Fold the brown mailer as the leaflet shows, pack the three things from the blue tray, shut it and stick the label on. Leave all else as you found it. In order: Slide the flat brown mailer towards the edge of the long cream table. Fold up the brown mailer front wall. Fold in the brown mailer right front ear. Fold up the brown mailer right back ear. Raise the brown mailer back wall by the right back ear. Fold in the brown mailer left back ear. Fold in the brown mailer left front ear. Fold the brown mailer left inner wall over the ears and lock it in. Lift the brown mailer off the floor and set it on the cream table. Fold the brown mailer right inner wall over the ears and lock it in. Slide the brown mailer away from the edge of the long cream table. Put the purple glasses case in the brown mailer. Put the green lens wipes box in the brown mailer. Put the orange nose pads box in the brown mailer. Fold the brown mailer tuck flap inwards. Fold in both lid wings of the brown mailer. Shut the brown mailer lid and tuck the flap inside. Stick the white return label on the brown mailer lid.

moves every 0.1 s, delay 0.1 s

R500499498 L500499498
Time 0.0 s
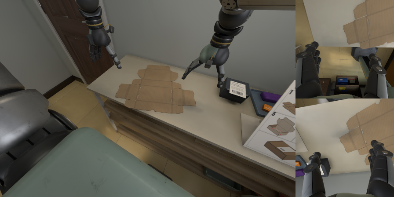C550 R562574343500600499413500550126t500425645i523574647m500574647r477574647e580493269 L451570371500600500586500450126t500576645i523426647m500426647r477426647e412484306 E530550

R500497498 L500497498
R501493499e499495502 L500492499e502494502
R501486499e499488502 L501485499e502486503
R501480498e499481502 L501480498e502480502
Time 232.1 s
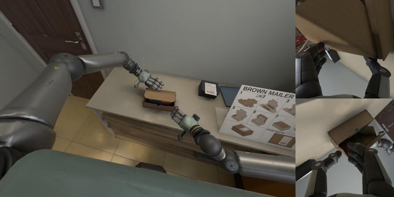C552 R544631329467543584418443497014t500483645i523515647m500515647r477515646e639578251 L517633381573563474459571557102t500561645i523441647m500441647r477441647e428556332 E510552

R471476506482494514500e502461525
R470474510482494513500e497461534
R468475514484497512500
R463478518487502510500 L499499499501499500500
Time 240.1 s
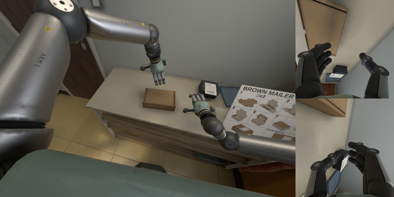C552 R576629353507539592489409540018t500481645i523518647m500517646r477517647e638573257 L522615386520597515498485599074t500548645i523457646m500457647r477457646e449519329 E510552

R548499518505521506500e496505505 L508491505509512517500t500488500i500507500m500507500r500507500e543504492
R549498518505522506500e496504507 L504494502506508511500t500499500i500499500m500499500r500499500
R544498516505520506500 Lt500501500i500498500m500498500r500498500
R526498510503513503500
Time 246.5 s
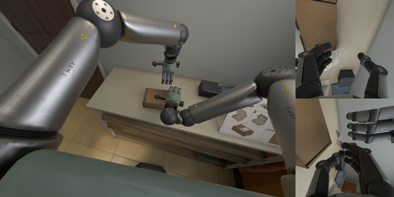C552 R539619359530531590507405530000t500491645i523503646m500507646r477503646e594552307 L534613385504597524515476596069t500544645i523457646m500457647r477457646e473520324 E510552

R465500494e481517506
R484499497e492508502
R498500498500499500500
hold
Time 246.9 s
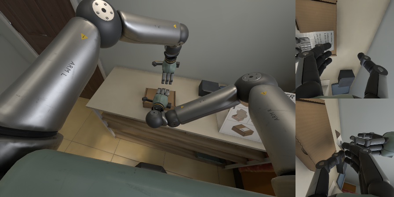C552 R525619357528531591505405531000t500491645i523503646m500507646r477503646e586559309 L534613385504597524515476596069t500544645i523457646m500457647r477457646e473520324 E510552

R500499499
R499503500 L499503500
R498510501 L497507501
R498514501 L497511501
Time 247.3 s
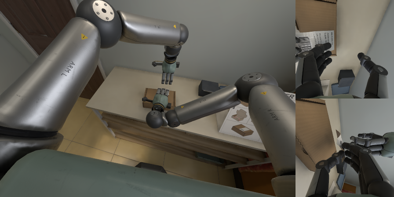C552 R525620357527531591505405531000t500491645i523503646m500507646r477503646e586559309 L534614386504597524515476596069t500544645i523457646m500457647r477457646e473521324 E510552

R498513501 L498511502
R499512499500499500500 L498511501
R500510498 L498511501
R500509497e500508499 L497510501e502513504
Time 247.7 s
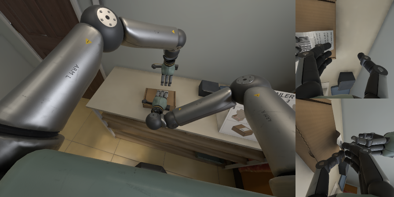C552 R524626357527531591505405531000t500491645i523503646m500507646r477503646e583561309 L533619386504597523516476596069t500544645i523457646m500457647r477457646e473524325 E510552

R499509496e501509498 L497511501e502516504
R499508496e500508499 L497511501e503514504
R499508496e498507499 L498511501e504511502
R499506496e498505499 L498511501501500500500e505512501
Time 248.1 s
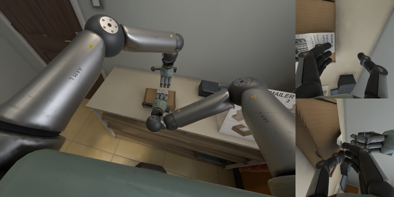C552 R524630356526531591505405531000t500491645i523503646m500507646r477503646e583564309 L532624388504597523515476596069t500544645i523457646m500457647r477457646e473529326 E510552

Re500503499 L498511501
L498512499
L498513498
L499513497
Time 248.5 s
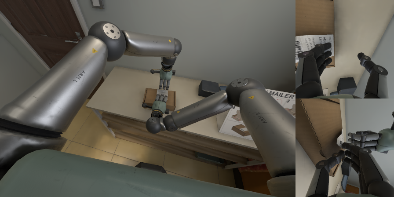C552 R524632356526531591505405531000t500491645i523503646m500507646r477503646e582564309 L532629388504597524515476596069t500544645i523457646m500457647r477457646e473532327 E510552

L499513496
L498513495500500501500
L498512495
Rm500497499 L499510496
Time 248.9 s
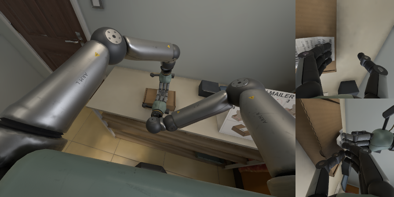C552 R524632356526531591505405531000t500491645i523503646m500507646r477503646e582564309 L532635387504597524515476596069t500544645i523457646m500457646r477458646e473536327 E510552

hold
L498509499i500497501r500498501
Lm500497501r500497501
Li500496501m500496501r500496501
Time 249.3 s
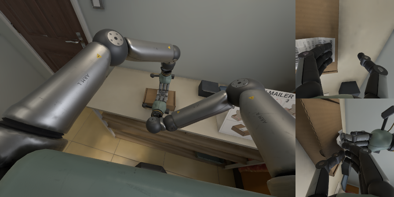C552 R524632356527531591505405531000t500491645i523503646m500506646r477503646e582565310 L532635387503597523516477596067t500544645i523459646m500459646r477459646e474536328 E510552

hold
R500500500 Lm500495501
R501500501 Li500495501r500495501
hold
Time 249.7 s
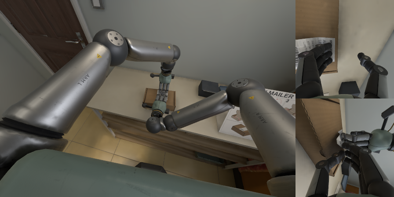C552 R524632356526531591505405531000t500491645i523503646m500506646r477503646e582565310 L532635387503597523516477596067t500544645i523459646m500459646r477459646e474536328 E510552

Li500495502m500494502
Li500495502r500494502
Li500494501m500494501r500494501
Rt500501500m500498499 Li500494501
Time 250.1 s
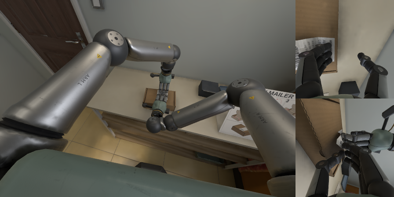C552 R525632356526531591505405531000t500491645i523503646m500506646r477503646e582565310 L532635388503597523515477596068t500544645i523458647m500458647r477458647e474536328 E510552

Rm500499500
R500499500t500499500i500501500m500501500 L499509498m500494501
Rr500501500
R500498500t500498500i500502500m500501500r500502500 Lm500493500r500494500
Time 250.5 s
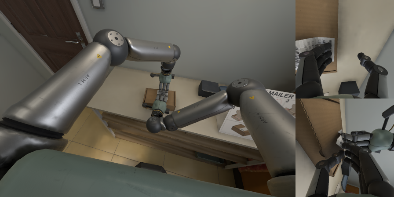C552 R525632356526531591505405531000t500491645i523503646m500507647r477503646e582565310 L532635388503597523515477596069t500544645i523458647m500458647r477458647e475536328 E510552

R500498501i500502500m500502500 L499508497i500494500
R500498501t500495500i500504500m500504500r500505500
R500498499t500491500i500510501m500507500r500509501
R500497498t500490500i500510501r500509501
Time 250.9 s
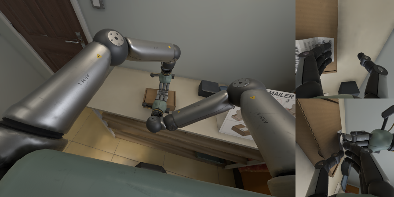C552 R525631357527531591505405531002t500489645i523505646m500509647r477506646e583564309 L532635388503597523515477596069t500544645i523457647m500457647r477457647e474536328 E510552

R500497498t500491499m500505500
R500498498t500494500i500504500
R500498498t500496500r500502500
R500498498t500498500
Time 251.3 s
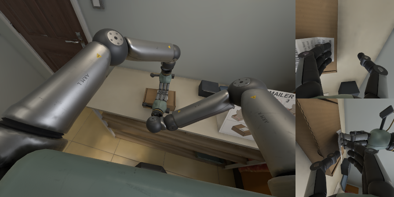C552 R525631356526531591505405531018t500479644i523515647m500515647r477514647e583564310 L532635388503597523515477596069t500544645i523457647m500457647r477457647e474536328 E510552

R500498498
R500498498t500501500
R499499497t500503500
R499499497t500504500
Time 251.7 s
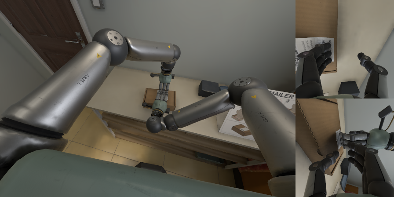C552 R525630356526531591505405531021t500476645i523515647m500516647r477515647e583563309 L532635387503597523515477596069t500544645i523457647m500457647r477457647e474536328 E510552

Rt500505500
R499498497t500506499
hold
R499498497t500506499e502504497 Lm500494500
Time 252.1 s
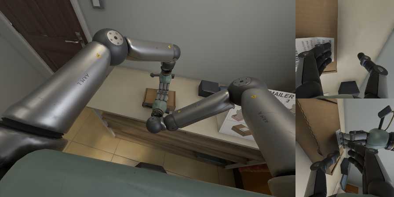C552 R525630355527531591505405531019t500478646i523515647m500516647r477516647e583563309 L532635387503597523515477596070t500544645i523457647m500457647r477457647e474536328 E510552

Rt500506498e504505497 Lr500496500
R499499496500500500500
hold
R499498497t500505498
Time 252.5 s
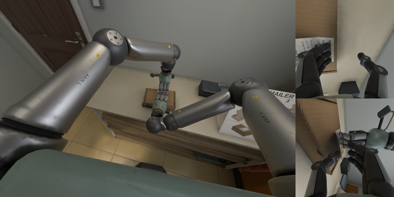C552 R525629355527531591505405530017t500480646i523515647m500516647r477516647e583564309 L532635387503597523515477596071t500544645i523456646m500456646r477456646e474536328 E510552

R499498497t500505498 L499508498i500497501
R498498497 Lm500496501r500498501
R498498497
R499498497t500501499 Li500498501m500497501
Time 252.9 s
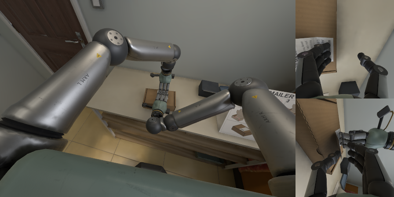C552 R524629354527530591505405530016t500482645i523515647m500516647r477516647e583564309 L532635387503597523516477596071t500544645i523455646m500455646r477455646e474536328 E510552

R500499498t500499501 Lr500499501
Lm500497500
R499499499 Li500498500
R499499499 Lm500497500
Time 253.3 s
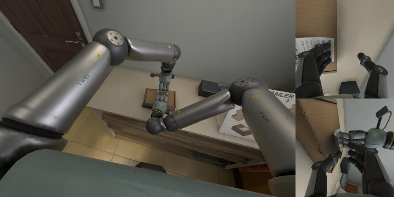C552 R524629354527531591505405530015t500483645i523515647m500516647r477516647e583563310 L532635387503597523516477596070t500544645i523456647m500456647r477456647e474536328 E510552

Lr500499500
R500499499
R500499498 Lm500498500
Li500498501
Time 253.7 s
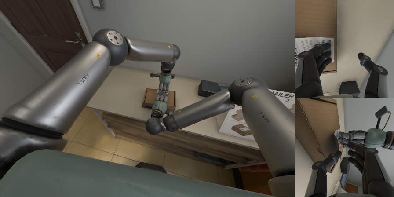C552 R524628353527531591505405530015t500483645i523515647m500516647r477516647e583563310 L532635387503597522516477596070t500544645i523456646m500456646r477456646e474536328 E510552

R499499499
R499499499 Li500499501m500498501
Lr500499501
R500499499
